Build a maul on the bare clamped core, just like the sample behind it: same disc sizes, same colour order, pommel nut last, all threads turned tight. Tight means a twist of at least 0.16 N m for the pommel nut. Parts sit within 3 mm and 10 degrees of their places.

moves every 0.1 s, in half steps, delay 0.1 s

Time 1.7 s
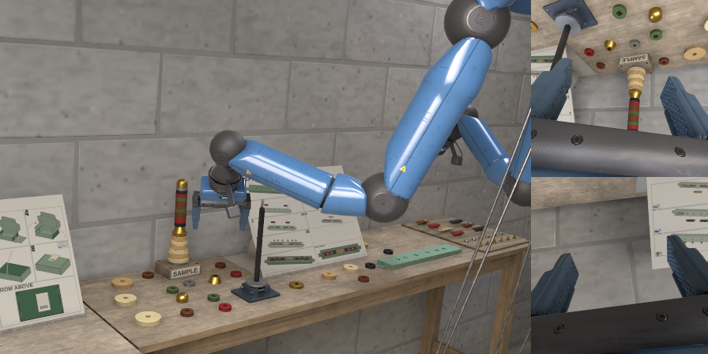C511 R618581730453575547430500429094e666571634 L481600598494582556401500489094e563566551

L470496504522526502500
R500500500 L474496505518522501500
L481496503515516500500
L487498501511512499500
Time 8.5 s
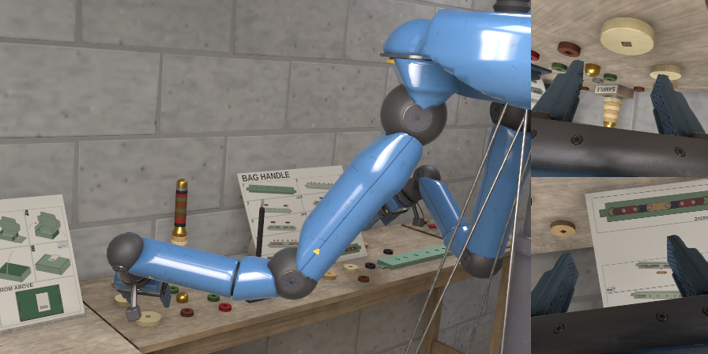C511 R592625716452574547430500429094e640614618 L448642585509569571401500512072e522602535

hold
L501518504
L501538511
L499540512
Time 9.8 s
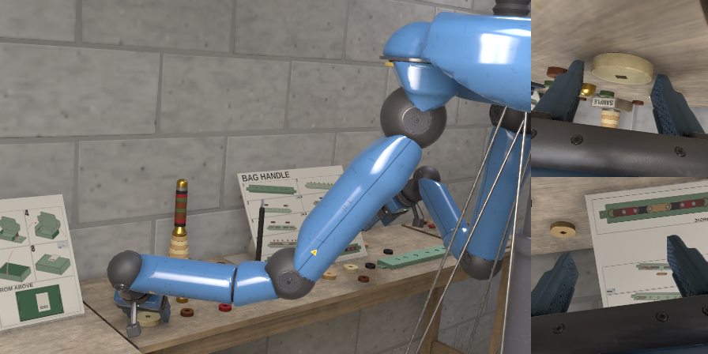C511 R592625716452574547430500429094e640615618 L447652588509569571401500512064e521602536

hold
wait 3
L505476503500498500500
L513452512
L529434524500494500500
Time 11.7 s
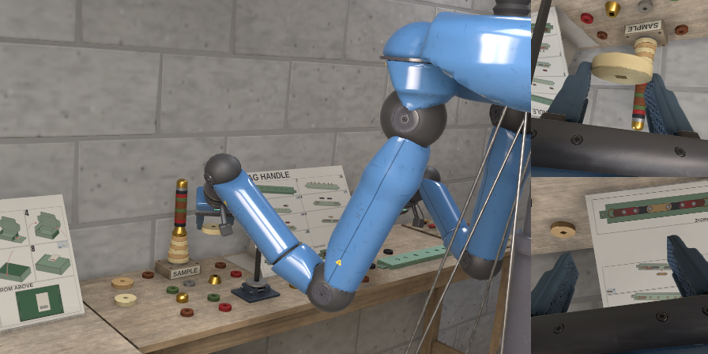C511 R592625716452574547430500429094e640615618 L480603616490570571401499487056e542611545

L561438551502486499500
L565446550502488501500
L569454551500488500500
L564468548500488500500
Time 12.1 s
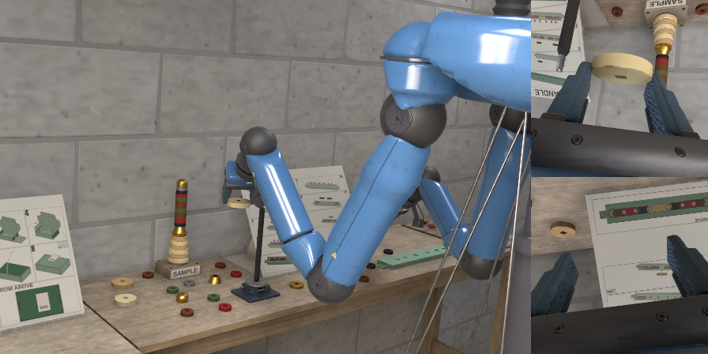C511 R592625716452574547430500429094e640615618 L493590628483570570403500476056e543609552

L555486542500490500500
L537500533500492500500
L517510523
L505510512
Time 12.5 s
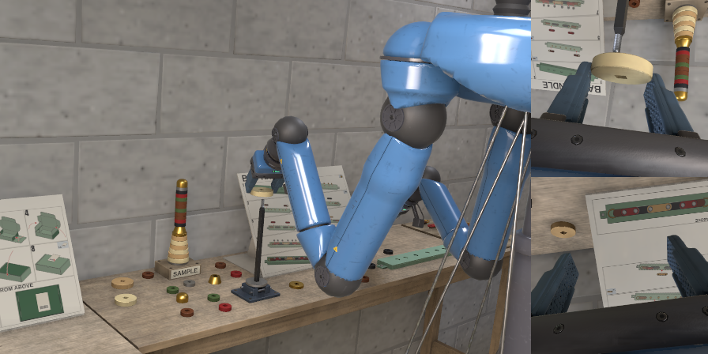C511 R592625716452574547430500429094e640615618 L505586637477570568405499468056e547609559

hold
L501500498
hold
hold
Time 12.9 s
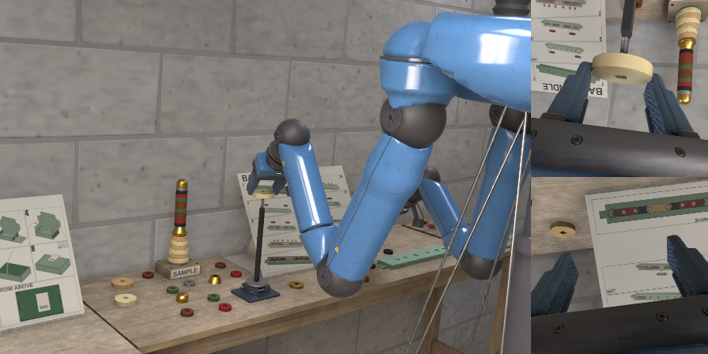C511 R592625716452574547430500429094e640615618 L506587639477570568405500468056e548609559

L500506500
L500512500
L500516500
L500520500
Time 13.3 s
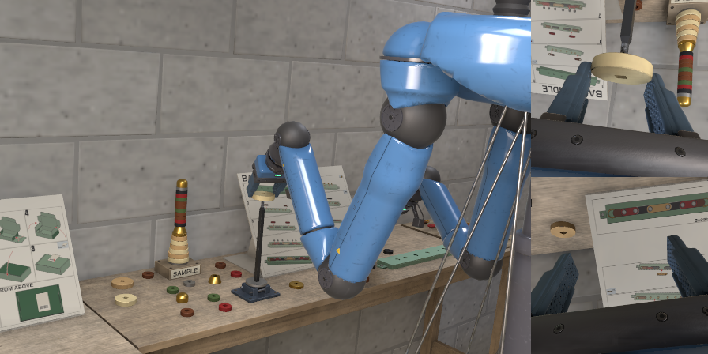C511 R592625716452574547430500429094e640615618 L506589639477570568405500468056e549609558

L500528500
L501536498
L501548498
L500560500
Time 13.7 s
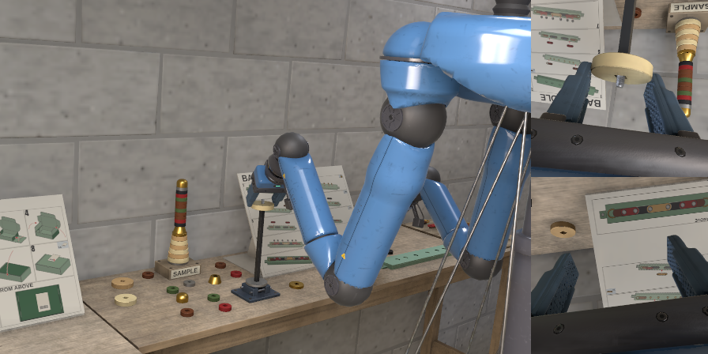C511 R592625716452574547430500429094e640615618 L506596639477570568405500468056e551611554

L500572500
L501582498
L501586498
L500586500
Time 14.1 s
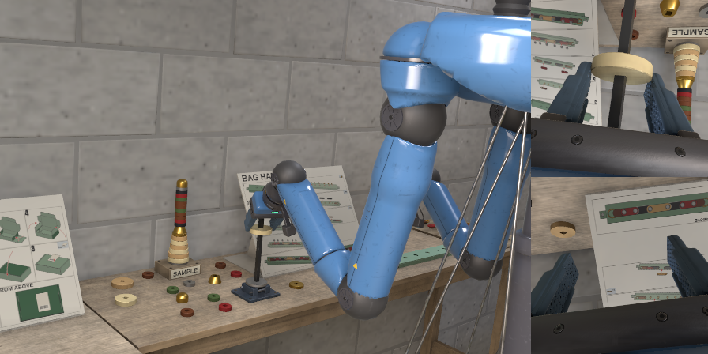C511 R592625716452574547430500429094e640615618 L506613639477570568405500468056e558614545

L501584498
L501584498
L501586498
L501582498
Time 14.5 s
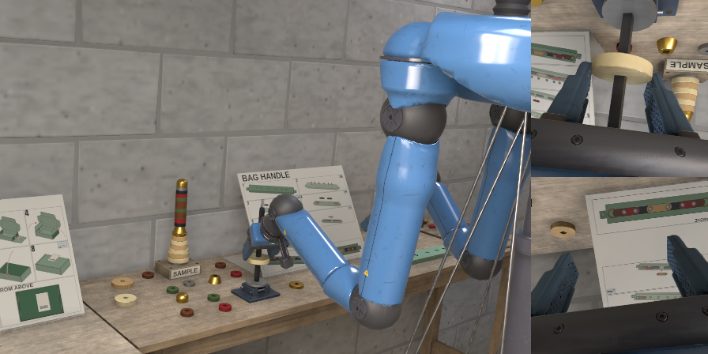C511 R592625716452574547430500429094e640615618 L506632639477570568405500468056e563615537

L501558498
L501530498500500500514
L500510500
hold
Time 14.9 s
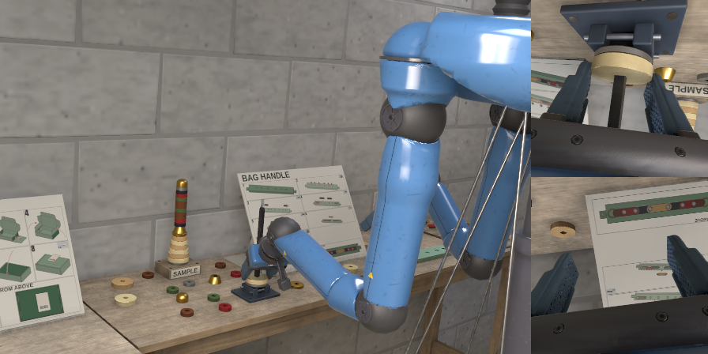C511 R592625716452574547430500429094e640615618 L506643639477569568405500468056e565616534

hold
hold
hold
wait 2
L502488476
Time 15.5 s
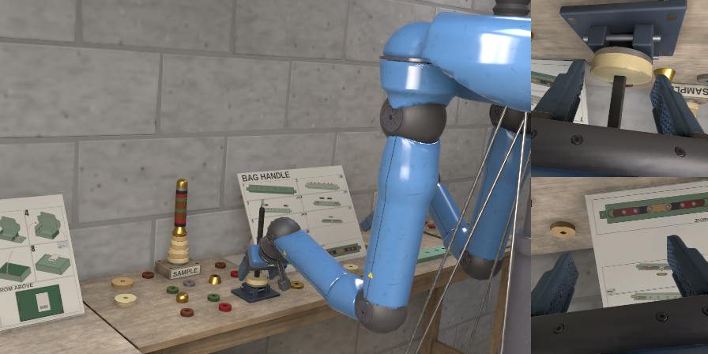C511 R592625716452574547430500429094e640615618 L506643639477570568405500468070e565616534

L496478451500498500500
R501498498 L470476434500496500500
L439476432500492500497
L413482452500488500500
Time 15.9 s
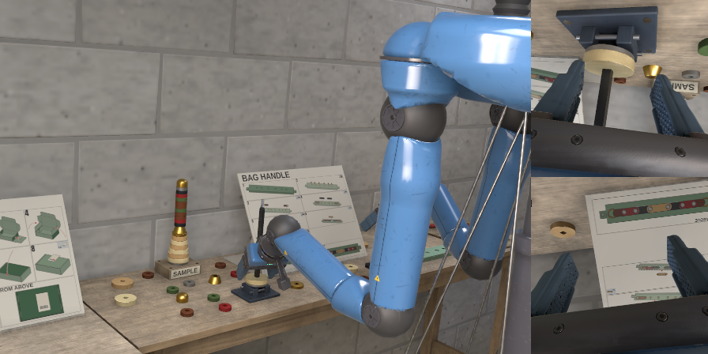C511 R592625716452574547430500429094e640615618 L503639630476570568406500467070e568616530

L394488478500486500500
L386494501500484500500
L387494512500482500500
L390494518498482501500
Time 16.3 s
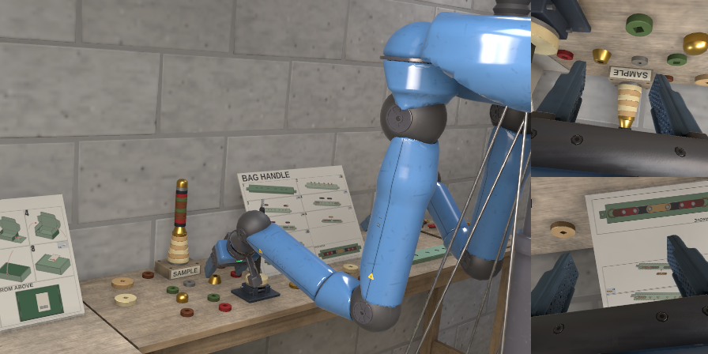C511 R592625715452574547430500429094e640615618 L482636623470569565409500458067e560615536

L390496518499482502500
L389496520500482500500
L389498520500482500500
L389500522499482502500
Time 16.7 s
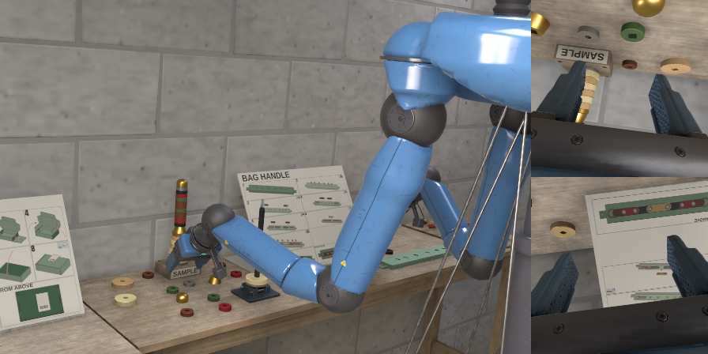C511 R592625715452574547430500429094e640615618 L457635627461570561416500446067e544611547

L391504521499482502500
L392510523500484500500
L400518525500486500500
L428528520500488500500
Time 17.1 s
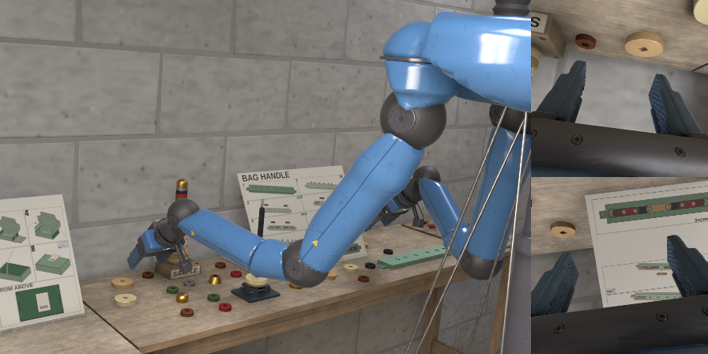C511 R592625715452574547430500429094e640615618 L433637631454570555423500436067e527602556

L463532515
L485522509
hold
hold
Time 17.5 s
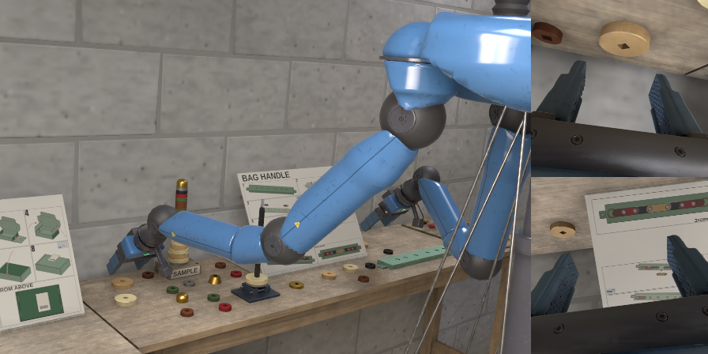C511 R592625715452574547430500429094e640615618 L422642634451570553427500432067e518594561

hold
hold
hold
hold
L501500502
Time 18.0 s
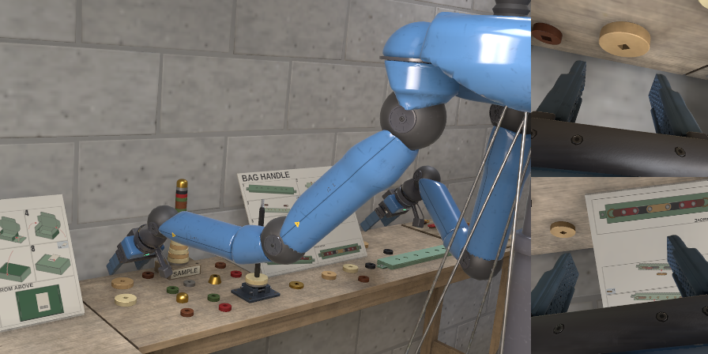C511 R592625715452574547430500429094e640615618 L422643635451570553427500432067e518594561

hold
L500500500
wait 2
L495518503
L492534506
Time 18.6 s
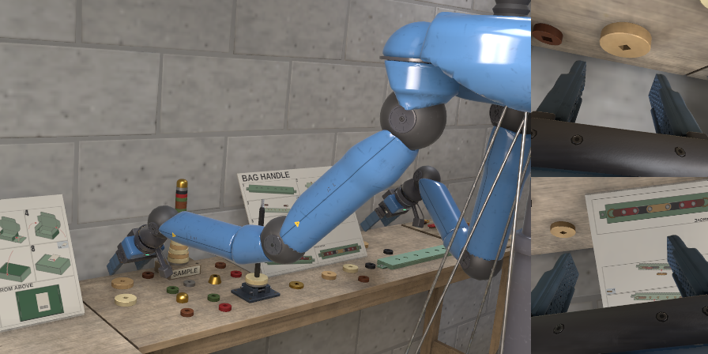C511 R592625715452574547430500429094e640615618 L422643635451570553427500432067e518594561

L492536508
L492530506
L495520503
L498510501
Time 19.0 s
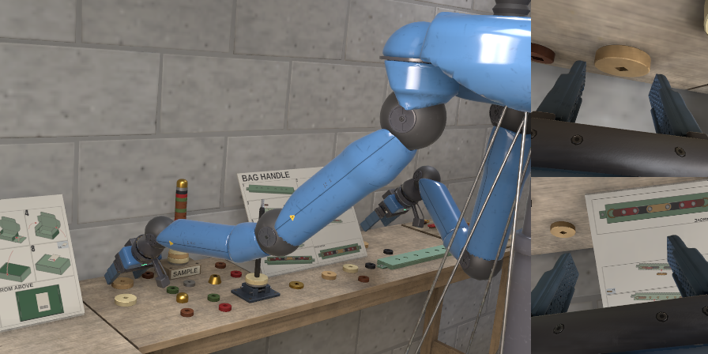C511 R592625715452574547430500429094e640615618 L420650636451570553427500432067e515590564

hold
L500500500
L500500500499500502481
hold
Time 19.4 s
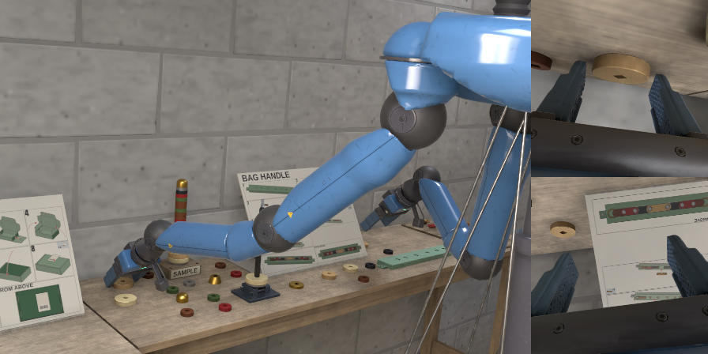C511 R592625715452574547430500429094e640615618 L420652636451570553427500432067e514589564

hold
hold
hold
hold
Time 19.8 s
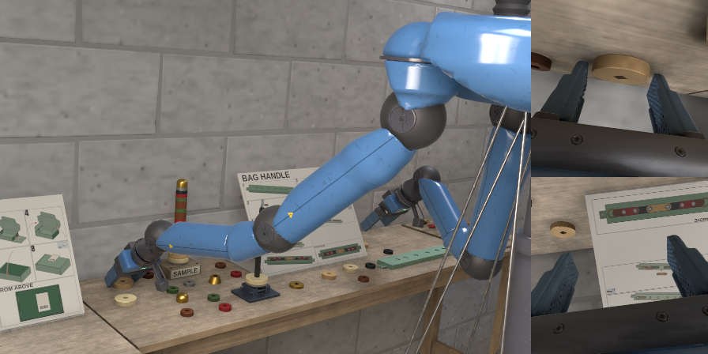C511 R592625715452574547430500429094e640615618 L420652637451569553427499432056e514590564

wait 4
L500498500
hold
hold
L508476500500502500500
L522452502500506500500
L546434506500510500500
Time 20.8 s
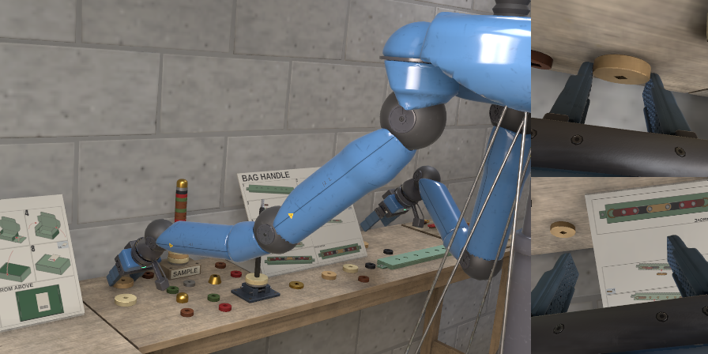C511 R592625715452574547430500429094e640615618 L421650637451569553426499432053e515591564

L566426509502514501500
L576426510500516500500
L580428509501518498500
L582430509501520498500
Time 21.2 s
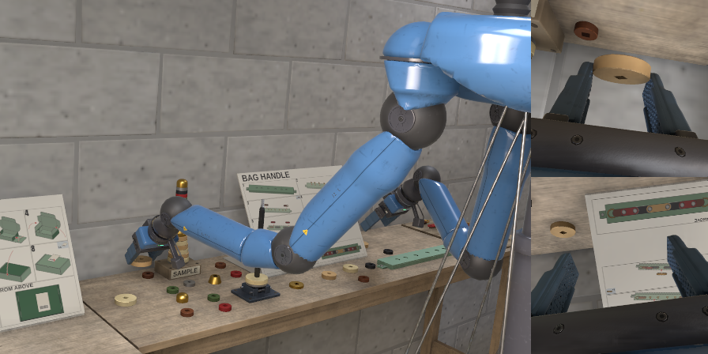C511 R592625715452574547430500429094e640615618 L433635638456569557420499440053e525599560

L584432512500520500500
L584432512500520500500
L584432510501520498500
L586432510501520498500
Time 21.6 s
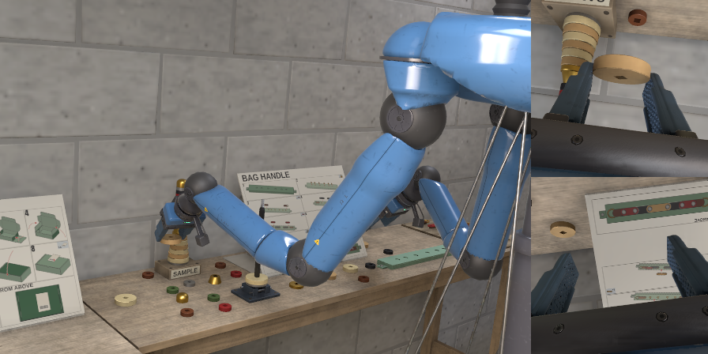C511 R592625715452574547430500429094e640615618 L451619640465569563413499452053e532604557

L586432512500520500500
L585434514500520500500
L586434512501520498500
L587434508501522498500
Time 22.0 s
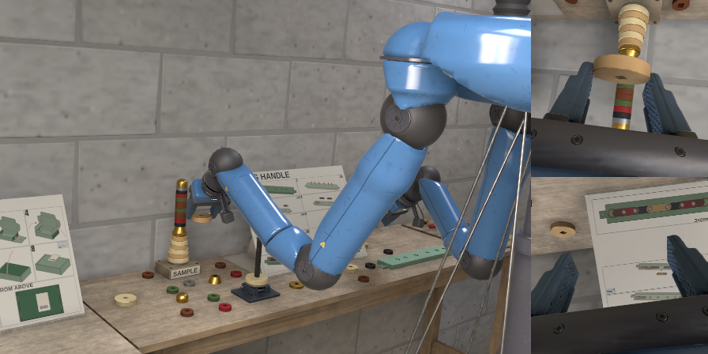C511 R592625715452574547430500429094e640615618 L470605643474569567406499465053e536605558

L590436505500524500500
L590442495500526500500
L593448485501526498500
L585462477501526498500
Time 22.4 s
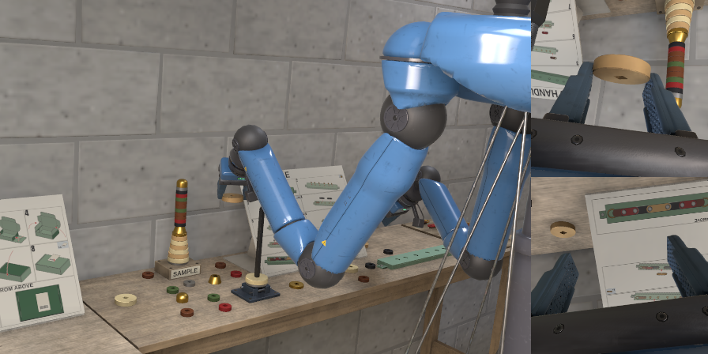C511 R592625715452574547430500429094e640615618 L489591643486569570402499481053e538605560

L571478475500526500500
L550496484500520500500
L530508496499512498500
L515508500
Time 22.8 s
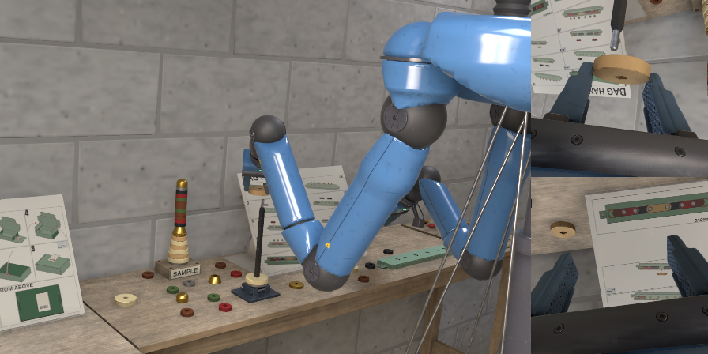C511 R592625715452574547430500429094e640615618 L505586638498569572400499498053e541607559

L504502501500502500500
hold
hold
L500506500
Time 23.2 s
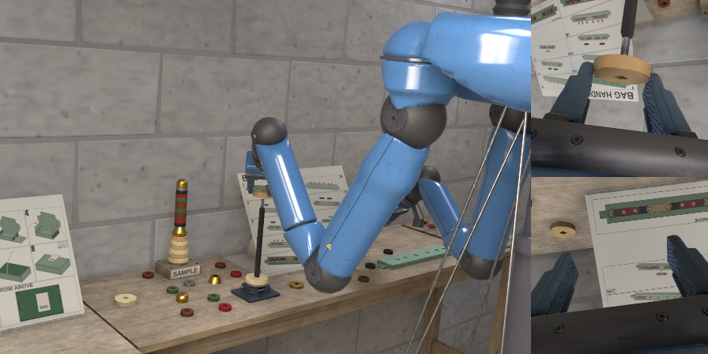C511 R592625715452574547430500429094e640615618 L507587639500570572400500500053e542607559

L498516499
L498520499
L500522500
L500528500
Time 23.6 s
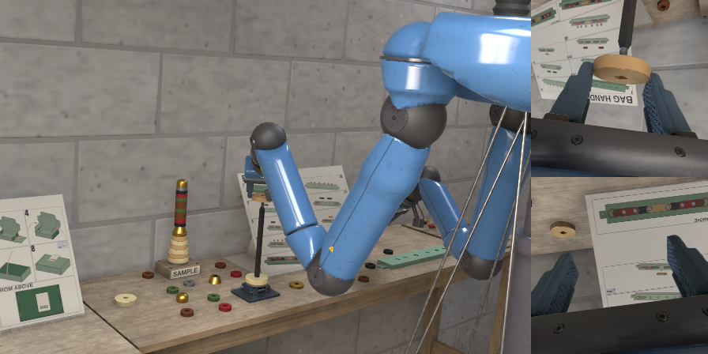C511 R592625715452574547430500429094e640615618 L506590639500570572400500500053e543608557

L500534500
L500544500
L500556500
L500570500
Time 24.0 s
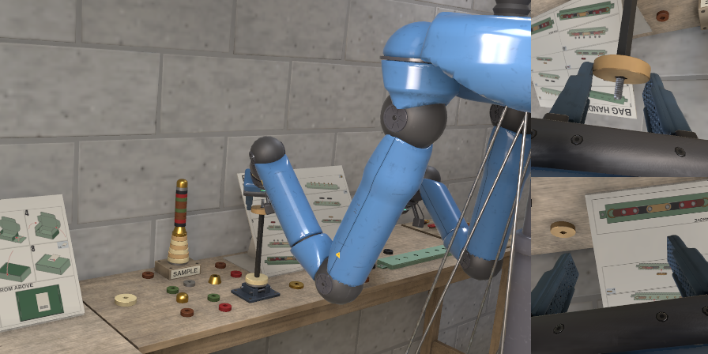C511 R592625715452574547430500429094e640615618 L506599639500570572400500500053e547610553

L500578500
L500580500
L500580500
L500580500
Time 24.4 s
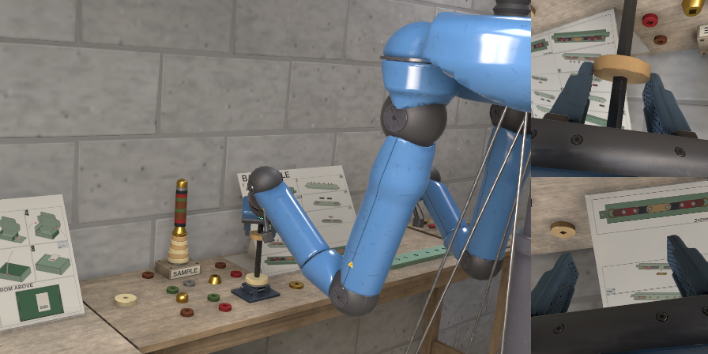C511 R592625715452574547430500429094e640615618 L506616639500570572400500500053e553613546

L499580498
L499580498
L500576500
L500554500
